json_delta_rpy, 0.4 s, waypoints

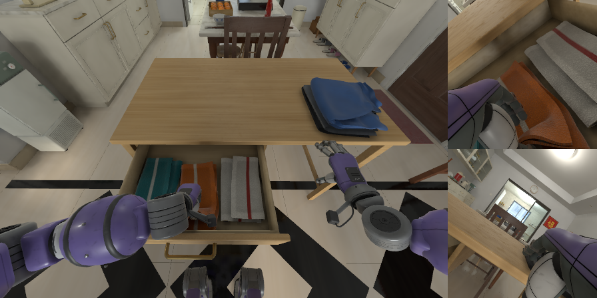R 437 -309 780, 62 -1 -79, 79 0 62, 96, tips 15 -12 123, 21 105 124, 4 106 125, -12 107 122. L 321 91 689, -18 0 -98, -98 0 18, 38, tips 15 -21 124, 21 -74 125, 4 -74 125, -13 -74 122. Base. Head 0 54. Camera 182 0 1214, 58 0 -81, 0 -100 0

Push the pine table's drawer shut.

{"right": {"position": {"x": -0.1, "y": 0.0, "z": 0.0}, "rotation": {"roll": -0.1, "pitch": 0.7, "yaw": -0.3}, "thumb": {"thumb_x": 0.0, "thumb_y": 0.4, "thumb_z": 0.3}, "index": {"index_x": 0.0, "index_y": -0.1, "index_z": -0.3}, "middle": {"middle_x": 0.0, "middle_y": -0.6, "middle_z": -0.1}, "ring": {"ring_x": 0.0, "ring_y": -0.1, "ring_z": 0.0}}, "left": {"position": {"x": -4.8, "y": -0.1, "z": 6.0}, "rotation": {"roll": -0.1, "pitch": 5.4, "yaw": 0.0}, "grip": 0.49, "thumb": {"thumb_x": 0.1, "thumb_y": 4.6, "thumb_z": 0.2}, "index": {"index_x": 0.0, "index_y": -3.7, "index_z": 0.2}, "middle": {"middle_x": 0.0, "middle_y": -4.5, "middle_z": 0.0}, "ring": {"ring_x": 0.0, "ring_y": -4.9, "ring_z": 0.0}}, "base": {"forward": 0.2, "left": 0.2, "turn_left": 0.0}, "head": {"pan": -0.4, "tilt": 0.0}}
